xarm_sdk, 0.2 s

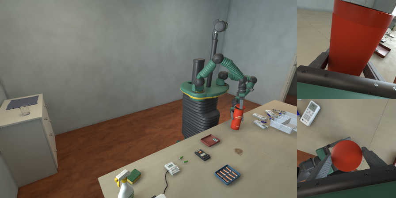R 425 18 264, 12 7 -99, 51 -86 0, 85. L 430 0 120, 62 -72 -31, -76 -65 0, 78. Base. Camera 1155 -1490 981, -78 48 -41, 53 85 -2
right.set_servo_cartesian([425.0, 18.2, 264.1, 179.9, -7.9, 30.6])
right.set_gripper_position(655)
left.set_servo_cartesian([429.9, -0.1, 119.6, 179.4, -71.7, -48.6])
left.set_gripper_position(606)
base.move(0.0, 0.0, 0.0)

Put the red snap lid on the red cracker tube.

right.set_servo_cartesian([423.4, 19.0, 255.3, 179.9, -7.9, 30.6])
right.set_gripper_position(636)
left.set_servo_cartesian([430.2, -0.3, 119.4, 179.6, -71.6, -48.8])
left.set_gripper_position(584)
